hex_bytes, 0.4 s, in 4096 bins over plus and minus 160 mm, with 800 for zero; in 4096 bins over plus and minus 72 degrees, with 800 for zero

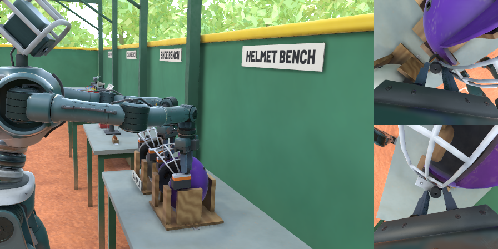R 13 407 1338, 2 100 2, 46 -3 89, 33. L -64 402 1552, 2 100 3, -58 3 -82, 33. Base. Camera 640, 1 18 98, 100 -3 0

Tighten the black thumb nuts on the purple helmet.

8007FF8007F97FD98FDA48018008008037F898DD92800800800
